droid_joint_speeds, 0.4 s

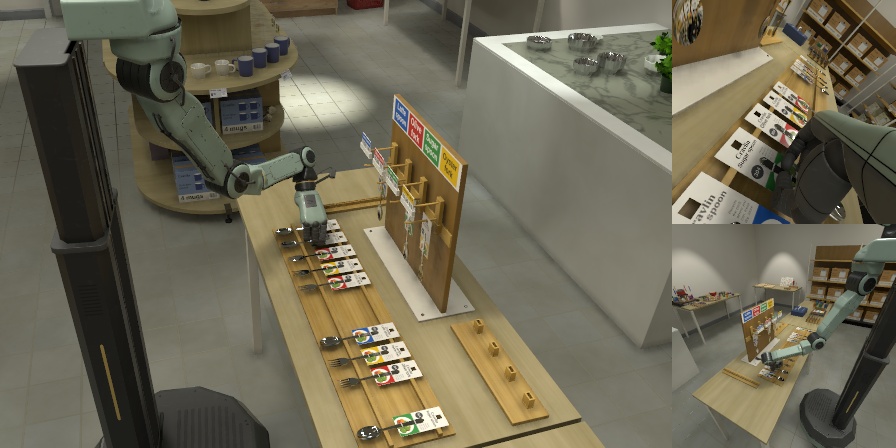R joints -46 25 57 151 107 -50, 479 261 18, 1 -2 -100, 8 -100 2, 0, tips 22 42 128, 25 66 130, 8 52 89, -13 48 80. Torso joints 771. Base. Camera 227 -1398 1201, 15 82 -55, 99 -17 2

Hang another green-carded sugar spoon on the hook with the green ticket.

[0.00, -0.02, 0.08, -0.01, 0.05, -0.03, 1.00, 0.003, 0.009, -0.004, 0.003, -0.008, -0.003, 0.000, 0.000, -0.015, 0.000, 0.000, -0.013, 0.000, 0.000, 0.000, 0.000]
